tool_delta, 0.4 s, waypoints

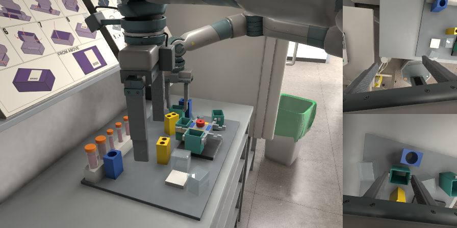R 14 497 1061, 0 100 -1, 96 0 -30, 66. L -43 253 430, 0 100 0, 16 0 99, 128. Base. Camera 1484, -1 45 89, 100 2 0

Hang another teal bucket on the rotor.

R500500500500500500486 L500500500500500500500 B500500500
